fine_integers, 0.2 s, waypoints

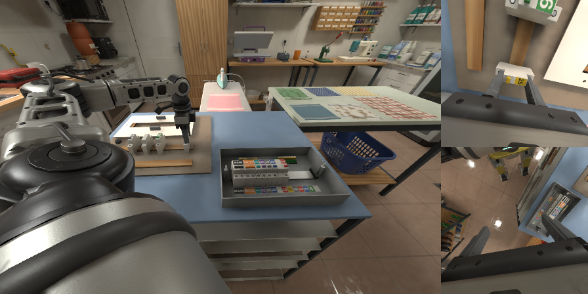R 279 -42 443, 0 0 -100, 0 100 0, 110. L 334 538 67, 0 0 -100, 62 78 0, 43. Base. Head 48 39. Camera 97 64 426, 52 58 -63, 74 -67 0
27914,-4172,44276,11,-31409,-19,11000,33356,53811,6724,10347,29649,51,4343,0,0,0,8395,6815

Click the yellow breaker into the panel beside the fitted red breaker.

27882,-4176,44289,10,-31410,-20,11000,33355,53810,10824,10335,29643,66,3441,-11,5,4,8391,6797
